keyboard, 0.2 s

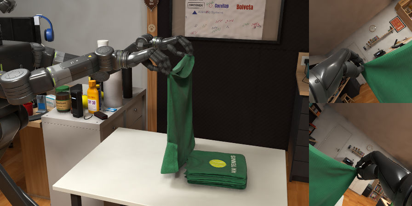R 44 281 1179, 77 62 -15, 60 -79 -12, 0, tips 18 47 122, 27 56 126, 4 52 125, -12 49 122, -28 51 110. L 145 282 1476, 70 62 -36, -55 78 28, 0, tips 17 -46 121, 23 -58 126, 4 -56 125, -12 -51 122, -28 -53 109. Base. Camera 1531, 0 32 95, 100 0 0

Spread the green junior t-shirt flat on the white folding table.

R> a14 f5 w4 L> a14 f5 w4
